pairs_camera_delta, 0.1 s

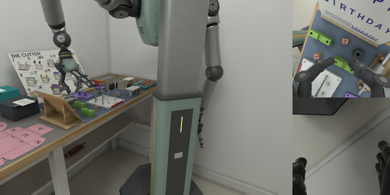R 375 328 1394, 3 93 36, -42 -32 85, 126, tips 0 -75 145, 23 74 147, 0 74 147, -23 74 147. L -356 -38 881, 13 97 19, -98 10 17, 24, tips 0 22 144, 23 -103 129, 0 -20 147, -23 -102 129. Base. Camera 1207, 2 -94 -34

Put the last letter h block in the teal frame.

R: position x=+0 y=+0 z=+0 thumb thumb_x=+0 thumb_y=+0 thumb_z=+0 index index_x=+0 index_y=+0 index_z=+0 middle middle_x=+0 middle_y=+0 middle_z=+0 ring ring_x=+0 ring_y=+0 ring_z=+0 | L: position x=+1 y=+32 z=-14 rotation rx=-0.1 ry=-0.2 rz=-0.3 thumb thumb_x=+0 thumb_y=+0 thumb_z=+0 index index_x=+0 index_y=+1 index_z=+0 middle middle_x=+0 middle_y=+0 middle_z=+0 ring ring_x=+0 ring_y=+1 ring_z=+0 | base forward=+0 left=+0 turn_left=+0.0
